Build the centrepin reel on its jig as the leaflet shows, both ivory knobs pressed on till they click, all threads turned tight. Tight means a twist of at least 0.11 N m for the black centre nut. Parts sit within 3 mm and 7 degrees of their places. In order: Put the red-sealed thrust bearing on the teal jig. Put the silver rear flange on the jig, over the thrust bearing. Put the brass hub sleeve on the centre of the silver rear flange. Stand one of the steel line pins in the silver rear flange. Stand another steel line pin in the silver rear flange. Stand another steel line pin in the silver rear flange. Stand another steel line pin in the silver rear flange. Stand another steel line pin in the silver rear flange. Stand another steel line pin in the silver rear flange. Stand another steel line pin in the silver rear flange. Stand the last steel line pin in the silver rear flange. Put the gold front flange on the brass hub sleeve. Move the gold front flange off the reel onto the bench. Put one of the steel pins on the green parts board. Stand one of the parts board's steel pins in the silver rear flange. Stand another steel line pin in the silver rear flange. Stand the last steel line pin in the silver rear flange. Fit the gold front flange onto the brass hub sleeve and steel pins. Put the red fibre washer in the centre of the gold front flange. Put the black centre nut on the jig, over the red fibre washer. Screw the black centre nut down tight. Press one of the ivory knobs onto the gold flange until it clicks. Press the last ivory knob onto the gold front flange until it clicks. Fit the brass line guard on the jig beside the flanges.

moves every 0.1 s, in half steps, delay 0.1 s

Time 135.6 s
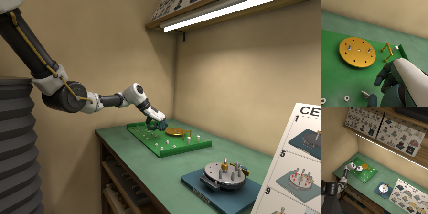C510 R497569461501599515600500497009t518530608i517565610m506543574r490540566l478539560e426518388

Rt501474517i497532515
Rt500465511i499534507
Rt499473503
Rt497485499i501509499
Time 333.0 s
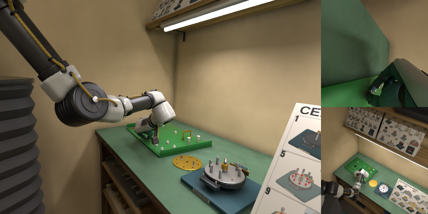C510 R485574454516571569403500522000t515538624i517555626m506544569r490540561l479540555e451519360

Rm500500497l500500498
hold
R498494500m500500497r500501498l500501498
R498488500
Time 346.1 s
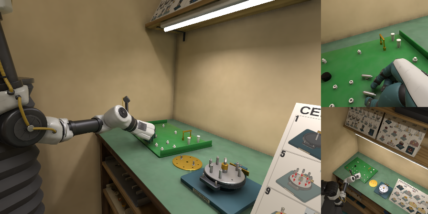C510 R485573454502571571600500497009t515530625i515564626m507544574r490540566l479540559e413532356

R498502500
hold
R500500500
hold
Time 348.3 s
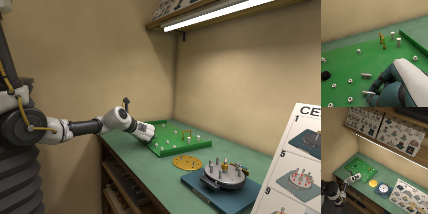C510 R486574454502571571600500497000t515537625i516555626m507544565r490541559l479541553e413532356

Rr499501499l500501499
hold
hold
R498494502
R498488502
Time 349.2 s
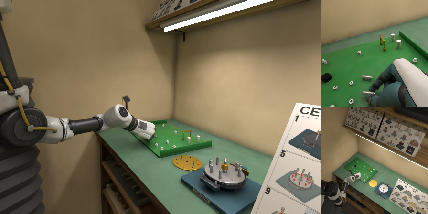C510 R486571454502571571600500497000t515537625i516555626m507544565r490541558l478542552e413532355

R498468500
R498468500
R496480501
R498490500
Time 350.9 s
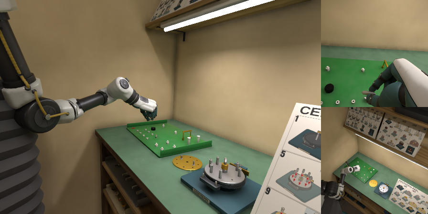C510 R489550461514591539598481509000t515537625i516555626m507544565r490541558l478542552e413527374

R501464520464492485500
R501470518464490485500
R500474516464490485500
R500480514462490487500
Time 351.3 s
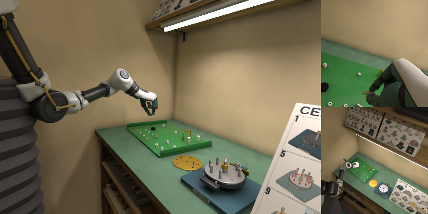C510 R490545464522596517594475521000t515537625i516555626m507544565r490541558l478542552e414523384

R498486512462492487500
R495492509462490487500t502509498m500501499r500501499
R493502505464490489500
R492510499462490489500
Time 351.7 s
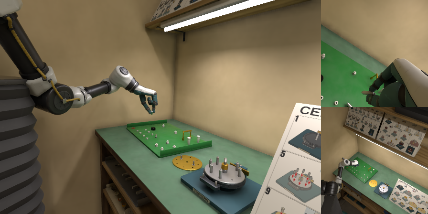C510 R490544465529595494591474534000t515537625i516555626m507545564r490542557l478542552e414519391

R491524493462492491500
R488534490462492491500
R486542488462492491500
R484548484460492492500
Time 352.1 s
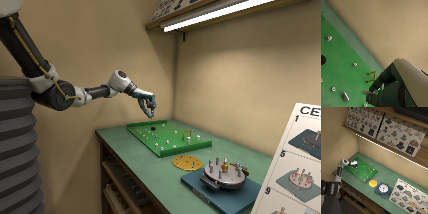C510 R488550463536589472587479545000t515537625i516555626m507545564r490542557l478542552e414517394

R483550482461492494500
R483550482463492495500
R486552486467492497500
R488552488471494496500
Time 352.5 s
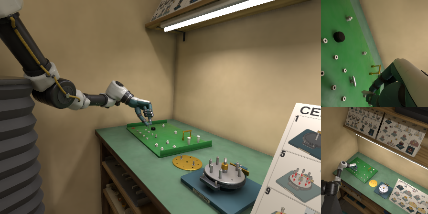C510 R486560459541578452584489553000t515537625i516555626m507545564r490542557l478542552e414515396

R493546491481496497500
R495534497
R498518498
hold
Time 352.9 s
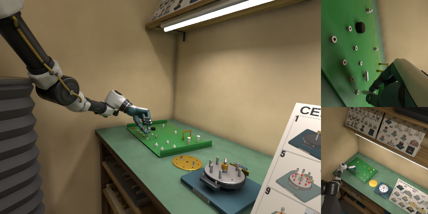C510 R485568458543573447583492556000t515537625i516555626m507545564r490542557l478542552e416514398

hold
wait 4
R496496499
hold
hold
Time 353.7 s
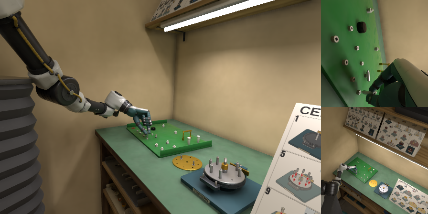C510 R485568458543573447583492556000t515537625i516555626m507545564r490542557l478542552e416514397

R498496498
hold
R498496498498500500500
R498498498
R498502498
R498504498500500502500
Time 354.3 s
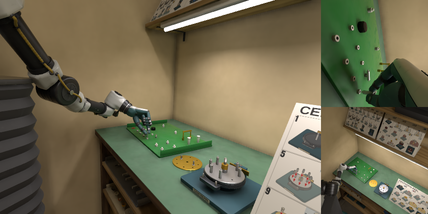C510 R485568457542573446583493556000t515537625i516555626m507545564r490542557l478542552e416514398

R500504498
hold
hold
hold
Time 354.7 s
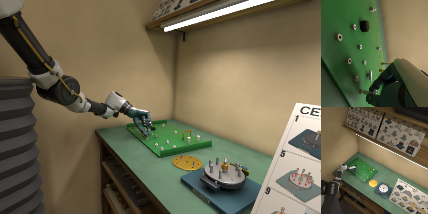C510 R485569457542573446583494556000t515537625i516555626m507545564r490542557l478542552e416514398

hold
R498498498
hold
hold
hold
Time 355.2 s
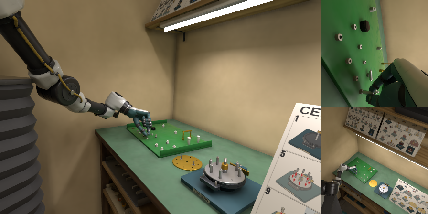C510 R485570457542573446583494556000t515537625i516555626m507545564r490542557l478542552e416514398

R498498500
R498500500
hold
hold
hold
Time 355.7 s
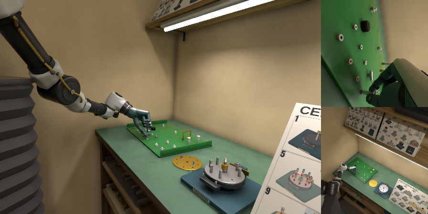C510 R485570457542573446583494556000t515537625i516555626m507545564r490542557l478542552e416513398

R498498498t501504499i501495499
Rt500499500i500499500
Rt500498500i500502500
Rt500496500i499504500
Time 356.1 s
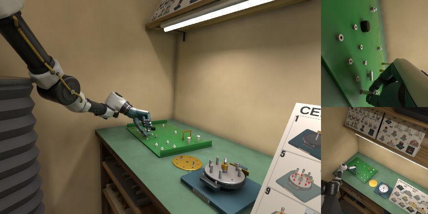C510 R485570457542573446583494556000t515535625i516556627m507545564r490542557l478542552e416513398

Rt501492499i499511499m500499503r500500502l500500502
Ri499513498m500499505l500498504
Rt500497499i499507498r500498506l500499503
Rt500501500i500501500r500499504l501498504
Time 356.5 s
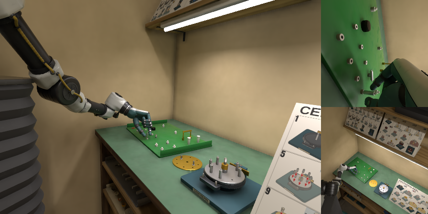C510 R485570457542573446583494556011t516528625i515565625m507544568r490542559l478540555e416514398

Rm500500502r500501503
Ri500498500r500500502l501499503
Rm499500502r500499503
Rm499500502
Rm500500502
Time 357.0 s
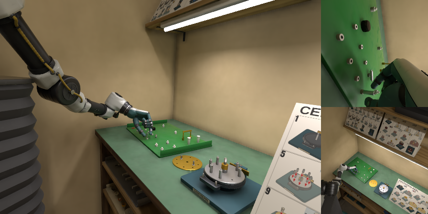C510 R485570457542573446583494556009t516530625i515564625m506544572r490540566l479539559e416514398

Rm500500502
R498488500m500500502
R498480498m500500502
R496468499
R496462499
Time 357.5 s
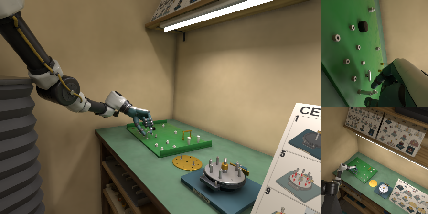C510 R485567457542573446583494556009t516529625i515564625m506543574r490540566l479539559e416514397

R498462498
R498472498
R498484498
R498492500
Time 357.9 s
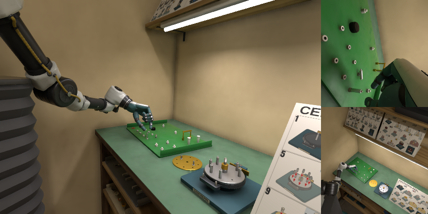C510 R485562457542573447583494556009t516529625i515564625m506544574r490540566l479539559e414515396

hold
hold
hold
R498494498502500502500t499501500i500499500
R498492498507500505500
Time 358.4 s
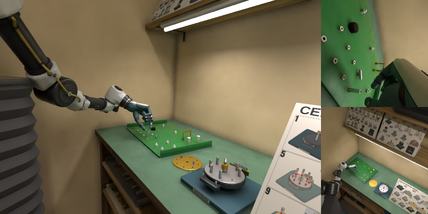C510 R485562457542574447583494556009t515530625i515564625m506544574r490540566l479539559e414515396

R497488496516498512500t500501500
R499486496523498517500
R501486494527500522500
R501486494530500526500
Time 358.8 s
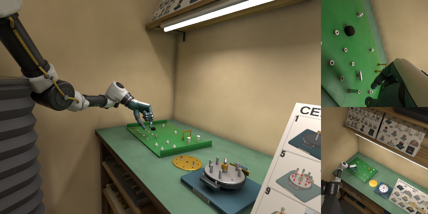C510 R485561457534584457583495556008t515531625i515563625m506544574r490540566l479539559e413518392

R501486494530500528500
R501488494530500526500
R501492494528500524500
R499500494525498521500
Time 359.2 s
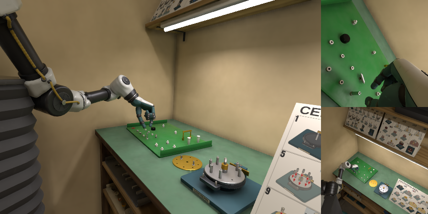C510 R485560457517595476584499555008t515531625i515563625m506544574r490540566l479539559e415521387

R499510496518498514500
R498518498509500507500
R498516498
hold
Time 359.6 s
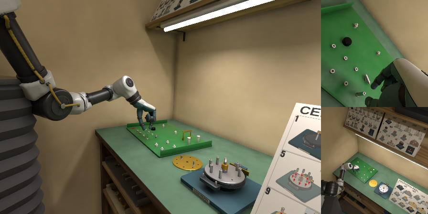C510 R485563457511598484583500555008t515531625i515563625m506544574r490540566l479539559e417523384

hold
hold
R498502498
R500510498
R500520498
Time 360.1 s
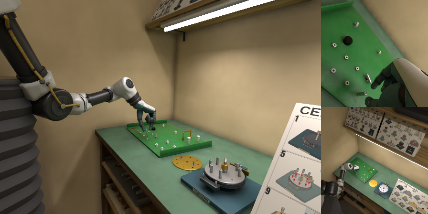C510 R485564456511598484583500555008t515531625i515563625m506544574r490540566l479539559e417523383

R500524500
R498522500
R498516498
R498508498
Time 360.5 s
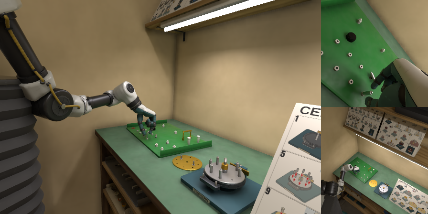C510 R485569456511598483583500555008t515531625i515563625m506544574r490540566l479539559e417523383

hold
hold
Rt500506500i501495500
hold
Rt500506500i501495500
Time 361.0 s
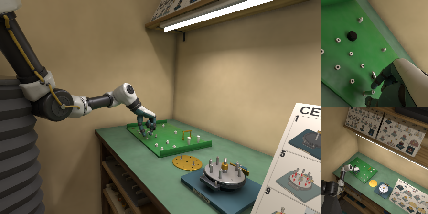C510 R485570456511598483583500555003t515534625i516560626m506544574r490540566l479539559e417523383

Rt500506500i500495500
Rt500505500i500495500
Rt500503499i500497499
Rt500507497i501493497m500500498r500500499l500501499
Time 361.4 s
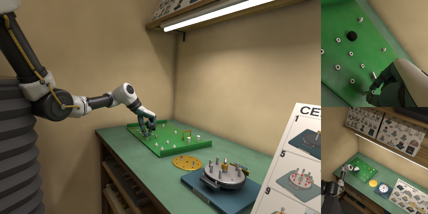C510 R485570456511598484583500555000t515538625i516557626m506544574r490540566l479539559e417523383

Rt501508497m500500497r500500497l501500497
Rt501509497i502491497m500500497l501500497
Rm500500497r500500497l501500497
Rm500500497r500500497
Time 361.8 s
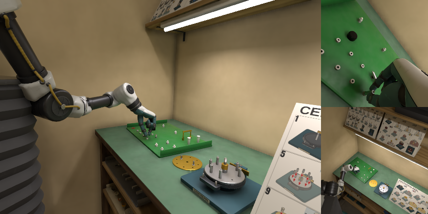C510 R485570456511598483583500555000t515538624i516556626m506544571r490540563l479539556e417523383

Rm500500497l500500498
Rm500500497r500500497l500501498
hold
R498488500m500500497r500501498l500501499
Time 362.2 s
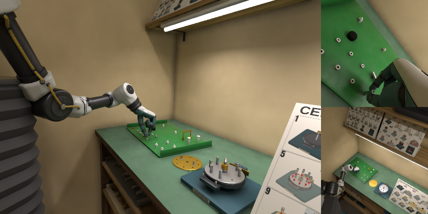C510 R485570456511598483583500555000t515538624i517556626m506544567r490540559l479540553e417523383

R498476498
R506464485500506500500
R525456460502516500500m500501499r500501499l500501499
R545458431502526502500
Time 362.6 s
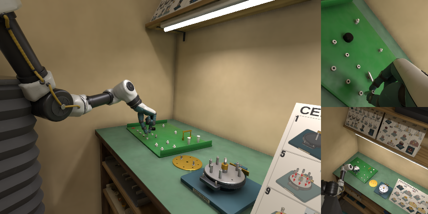C510 R487564454511598483586500552000t515538624i517556626m507544565r490541558l478541553e418524382

R558464409504534501500
R564472400504538501500
R566476396502540500500
R566476398502540500500
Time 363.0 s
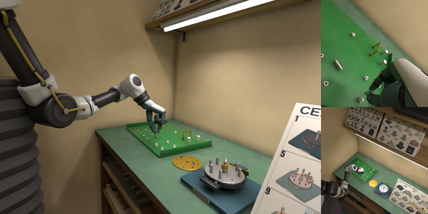C510 R500559435506599484596499529000t515538624i517556626m507545564r490542558l478541552e427526371

R564476398500540500500
R566476398500540500500
R566476398500540502500
R566478396500540502500
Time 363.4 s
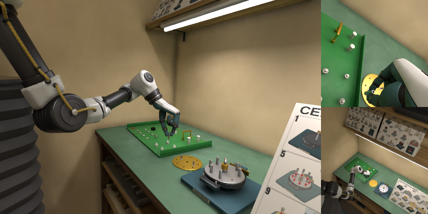C510 R512555415501599484600500503000t515538624i517556626m507545564r490542558l478541552e440525359

R568476395500542500500
R566476398498540500500
R566476398498540500500
R566476398498540502500
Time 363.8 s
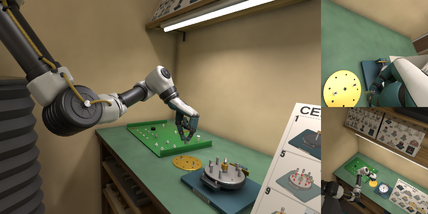C510 R526551395496599485597500476000t515538624i517556626m507545564r490542558l478541552e454519346

R566478398496540501500
R566476398496540501500
R564478398496540501500t502508498r499501500
R563484402496538501500
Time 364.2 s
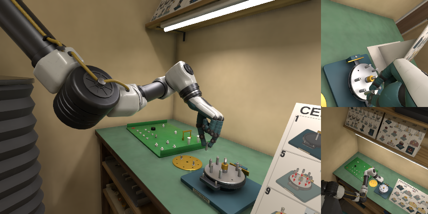C510 R539548375491598485587501451000t515538625i517556626m507545564r490542558l478541552e465508335

R556496413496534501500
R543516433496526501500
R526538458498518500500
R511548478
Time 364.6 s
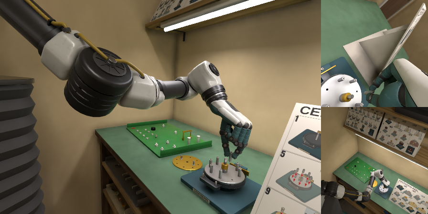C510 R548551360487598485576500435000t516538625i517556626m507545564r490542558l478541552e470503335

R501542494
R498526500
R498512500
R498504500
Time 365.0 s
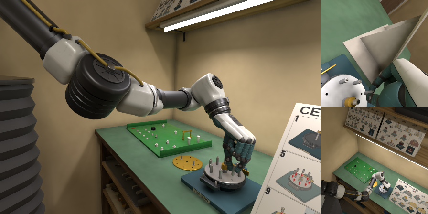C510 R549558360487598485575500434000t516538625i517556626m507545564r490542558l478541552e468506337

hold
hold
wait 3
R498498498
R495498497
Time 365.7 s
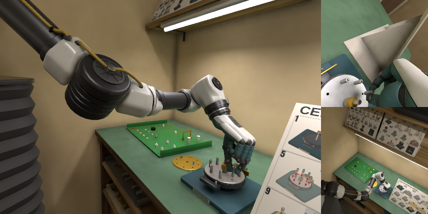C510 R549558360487598485575500434000t516538625i517556626m507545564r490542558l478541552e468506337

R495500497
R498502498
R498504500
R498506502
